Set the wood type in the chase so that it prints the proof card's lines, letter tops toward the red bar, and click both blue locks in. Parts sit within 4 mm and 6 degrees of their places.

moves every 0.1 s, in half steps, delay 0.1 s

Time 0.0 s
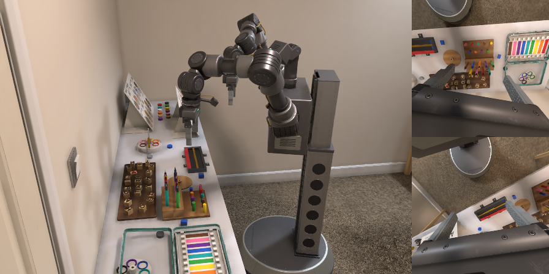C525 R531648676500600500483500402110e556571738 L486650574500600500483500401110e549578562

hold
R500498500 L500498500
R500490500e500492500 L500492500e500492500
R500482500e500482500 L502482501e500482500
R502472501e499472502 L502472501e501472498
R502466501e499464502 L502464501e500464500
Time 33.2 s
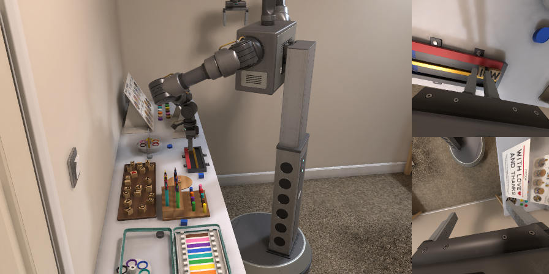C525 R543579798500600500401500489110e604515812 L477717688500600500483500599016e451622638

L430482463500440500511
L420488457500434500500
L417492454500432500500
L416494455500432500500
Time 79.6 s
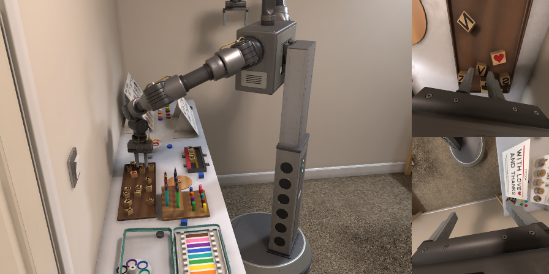C525 R542579798500600500401500489110e604515812 L422719643500600500400500509030e453616602

hold
hold
hold
L500512500
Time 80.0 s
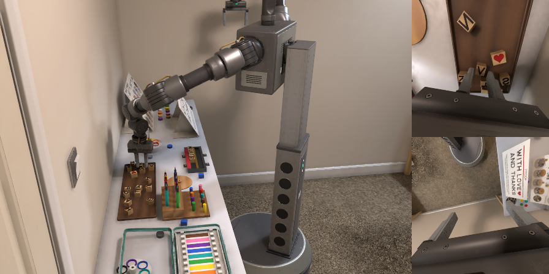C525 R542579798500600500401500489110e604515812 L422719643500600500400500509030e453616602

L498524499
L498530499
L499526497
L501518498
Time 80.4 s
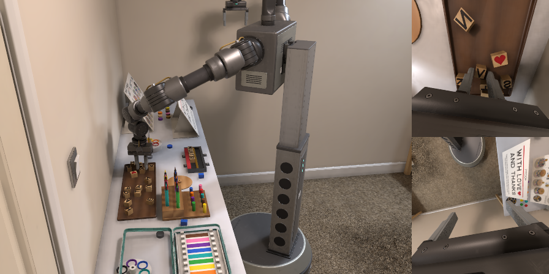C525 R543579798500600500401500489110e604515812 L422724643500600500400500509030e453620605

L502508501500500500470
hold
hold
hold
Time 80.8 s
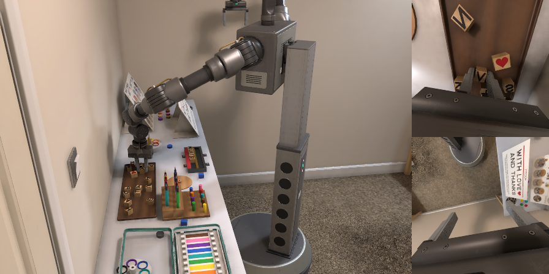C525 R543579798500600500401500489110e604515812 L422726643500600500400500509022e453620605

L498496499
L498478499
L504456501500502500500
L525446507500514500500
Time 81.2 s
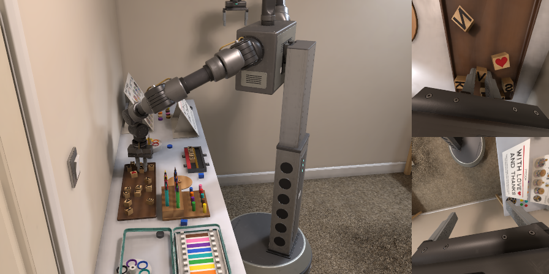C525 R542579798500600500401500489110e604515812 L422723643500600500400500509021e453618603

L553448512500532500500e499466466
L578462519500550500500e500470470
L598480524500562500500e503486480
L606490525501566498500
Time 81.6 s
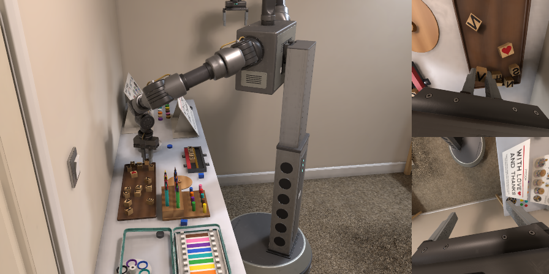C525 R543579797500600500401500489110e604515812 L434713646499600500406499535021e453612597

L609494528501568498500
L608498525501568498500
L608504525498568499500
L607506527498568499500
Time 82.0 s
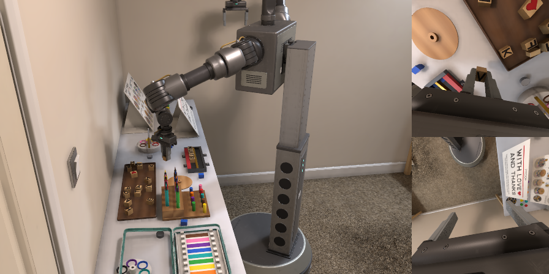C525 R542579798500600500401500489110e603515812 L457712651500600500435500576021e454615598

L604510528500568500500
L598514524501564498500
L586518522501554498500e500532547
L555528511500534500500
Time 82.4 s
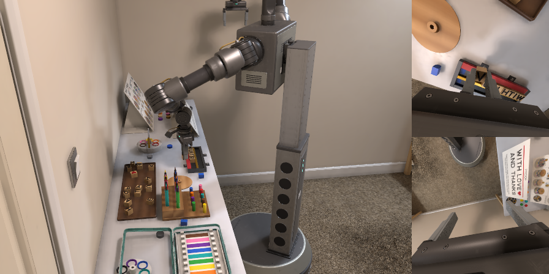C525 R543579798500600500401500489110e603515812 L478715656500600500477500597021e454622607

L524534504500516500500
L506526502
hold
hold
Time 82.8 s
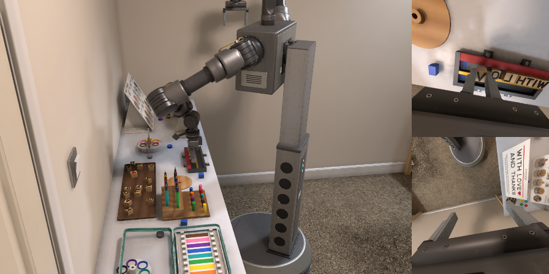C525 R542579798500600500401500489110e604515812 L483720658500600500488500599021e455625609

hold
L500500500
hold
hold
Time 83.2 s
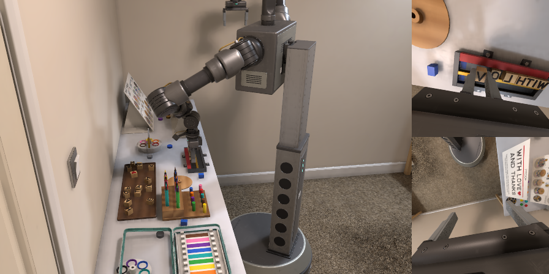C525 R543579798500600500401500489110e604515812 L483720658500600500488500599021e455625609

hold
L501502498
L500506500
L500510500
L500510500
L502512501
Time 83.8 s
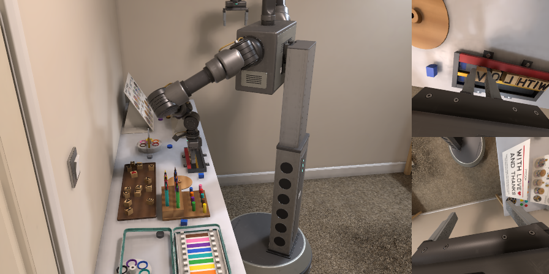C525 R543579798500600500401500489110e604515812 L483722658500600500488500599021e456626608

L501510503
L500508506
L499504510
L498504512
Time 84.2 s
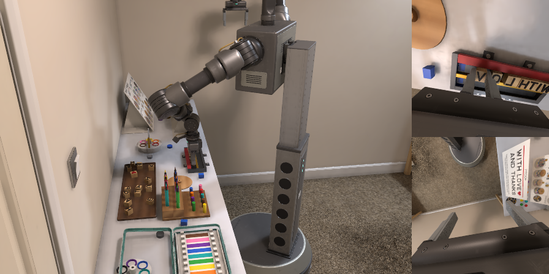C525 R542579797500600500401500489110e604515812 L483724658500600500488500599021e456628609

L498504512
L499504510
hold
hold
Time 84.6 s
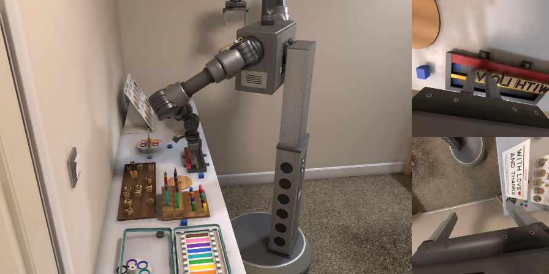C525 R543579798500600500401500489110e604515812 L483725661500600500488500599021e456628611

hold
L500500500500500500510
L500500500500500500505
hold
hold
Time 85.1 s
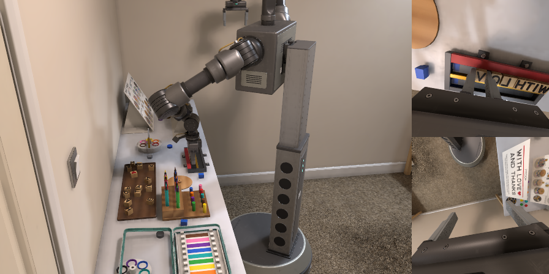C525 R543579798500600500401500489110e604515812 L483725661500600500488500599026e456628611

L500494500
L501486498
L497472497
L492456493500502500500
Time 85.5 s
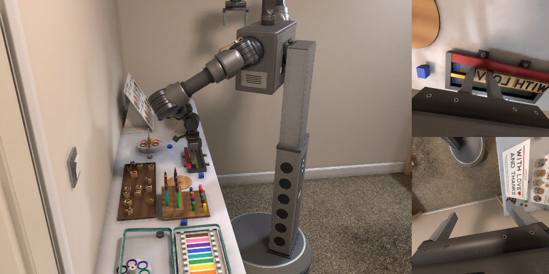C525 R542579798500600500401500489110e604515812 L483723661500600500488500599026e455627611

L473458475501506498500
L442476448499510496500
L419490424500514494500
L407494414501516492500
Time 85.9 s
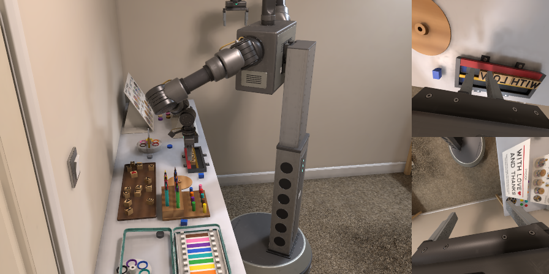C525 R543579798500600500401500489110e604515812 L474716653502600500493500600026e455618599

L406496412501516492500e513450426
L405496414501516492500
L405494414498518493500
L412494414498518493500
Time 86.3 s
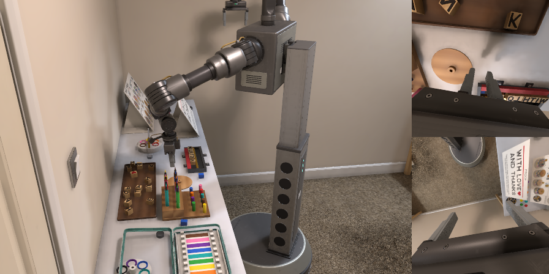C525 R542579797500600500401500489110e604515812 L454715635508600500505500600026e457609586

L422496409498518493500
L433498402500516494500
L447500397500516494500
L465500394498516493500
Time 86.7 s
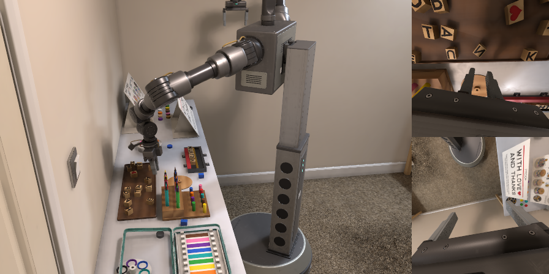C525 R542579798500600500401500489110e604515812 L439714616513599498517500599026e459605581

L484502395498514495500
L503504397498512495500e520486469
L519506399498512495500e520488467
L524506402497512497500
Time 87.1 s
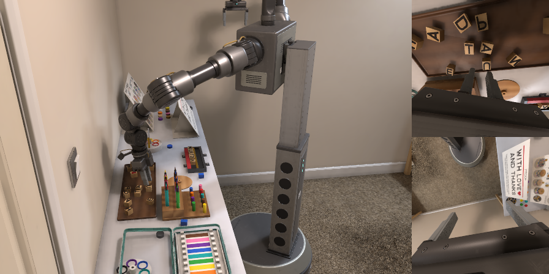C525 R542579798500600500401500489110e604515812 L436715594518598496527500596026e463603575

L522512412497508497500
L515520440499506497500
L509520469
L504512489
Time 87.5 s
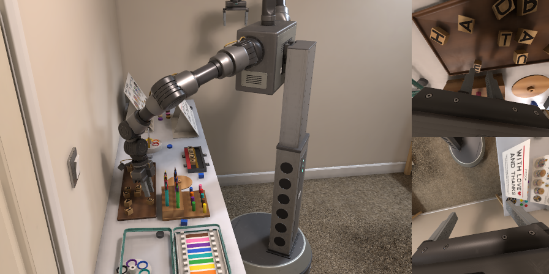C525 R543579797500600500401500489110e604515812 L440718578520598493533500595026e466604571

hold
hold
hold
L500500500
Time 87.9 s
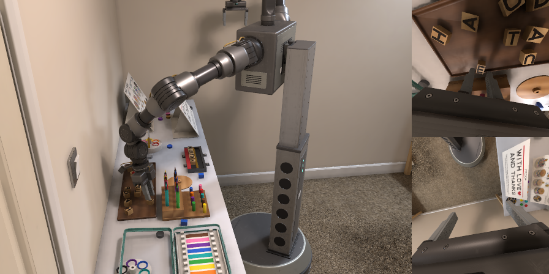C525 R543579798500600500401500489110e604515812 L440719578519598493533500595026e466604571

hold
hold
hold
L500512500
L501522498
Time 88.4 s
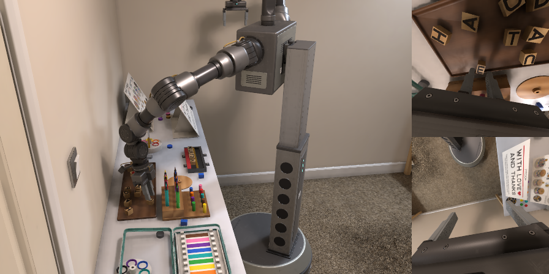C525 R542579798500600500401500489110e604515812 L440719578519598493533500595026e466605572

L501528498
L500524500
L500516500
L500506500500500500474
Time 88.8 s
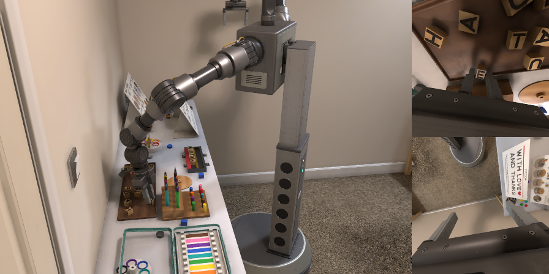C525 R542579797500600500401500489110e604515812 L440725578520598493533500595026e465608574

hold
L500500500
hold
L500496500
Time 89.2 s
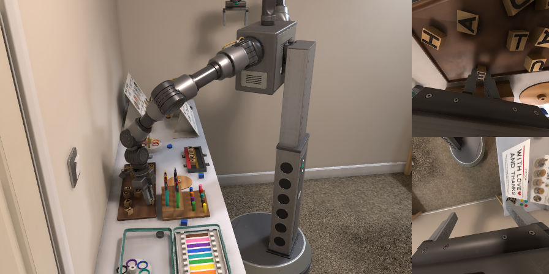C525 R543579798500600500401500489110e604515812 L440725577520598493533500595017e465609574

L500476500
L498454506500502500500
L494446530500520500500
L488452559500540500500
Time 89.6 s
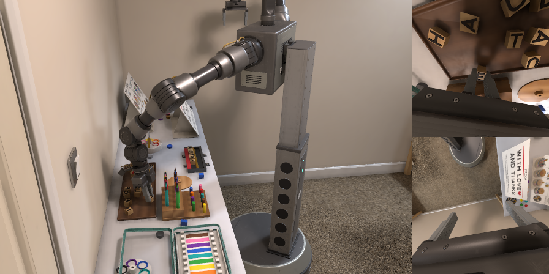C525 R542579797500600500401500489110e603515812 L440719578519598493535500594017e465604571

L479468588500560500500
L475484606500572500500
L485494607498576499500e456496565
L499496599498576499500
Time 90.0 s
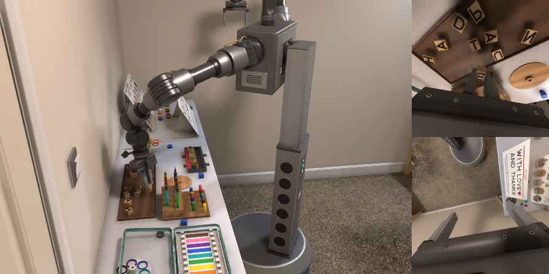C525 R543579798500600500401500489110e604515812 L436713597514598485572500570017e458602581

L518496587500576500500
L532498577501576498500
L542500572501576498500
L551502567500576500500
